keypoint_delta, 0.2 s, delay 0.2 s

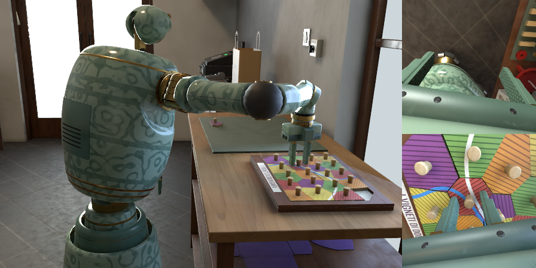R 312 403 1105, 0 100 0, 96 0 28, 36. L -242 752 1620, 0 100 -1, 100 0 -8, 110. Base. Camera 1243, 0 28 96, 100 -2 0

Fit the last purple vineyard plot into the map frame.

R500487501499501500499501500 L500500500
